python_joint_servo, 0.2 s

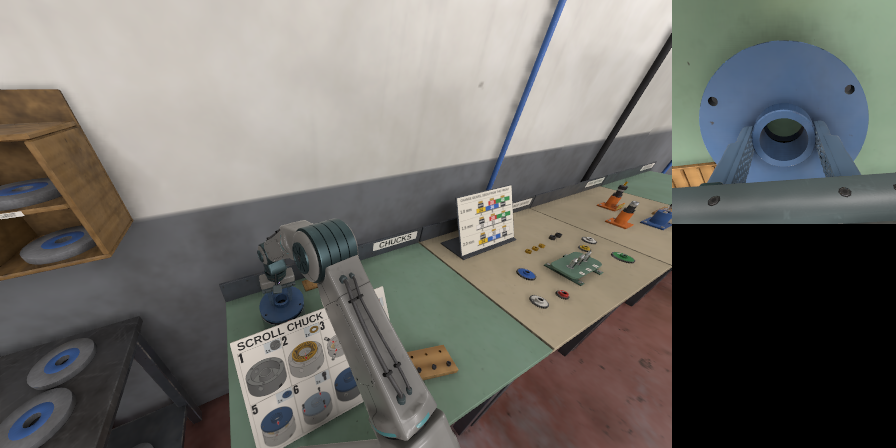R joints -27 47 6 83 -6 51 17, 575 304 104, 0 0 -100, -29 96 0, 54. Torso joints 599. Base. Camera 14 145 772, 84 -6 -53, -7 -100 0
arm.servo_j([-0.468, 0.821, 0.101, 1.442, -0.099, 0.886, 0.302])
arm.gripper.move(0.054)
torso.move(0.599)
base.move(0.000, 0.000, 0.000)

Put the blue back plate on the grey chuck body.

arm.servo_j([-0.471, 0.826, 0.100, 1.450, -0.100, 0.871, 0.305])
arm.gripper.move(0.044)
